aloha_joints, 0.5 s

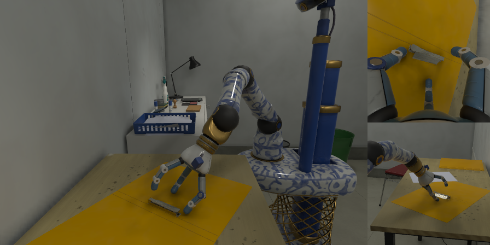R joints -40 41 34 78 -65 47 133, 465 547 35, 57 30 -77, 73 -61 31, 100, tips 0 -58 146, 50 29 147, -50 29 147. Torso joints 322. Camera 382 1063 376, 9 -96 -26, -100 -8 -3
[-0.696, 0.715, 0.601, 1.359, -1.129, 0.828, 2.324, 0.70, 0.000, -0.058, 0.146, 0.050, 0.029, 0.147, -0.050, 0.029, 0.147, 0.322]

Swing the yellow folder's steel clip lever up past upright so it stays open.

[-0.806, 0.749, 0.494, 1.323, -1.205, 0.892, 2.567, 0.70, 0.000, -0.058, 0.146, 0.050, 0.029, 0.147, -0.051, 0.029, 0.147, 0.322]
